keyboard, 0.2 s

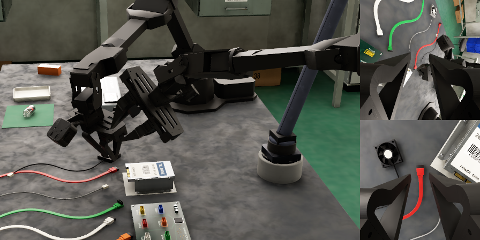R -146 619 1185, 19 96 18, 71 -1 -70, 28. L -102 485 1028, -63 73 25, -57 -66 49, 28. Camera 664, 1 41 91, 100 -2 0

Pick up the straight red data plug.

R> f2 x4
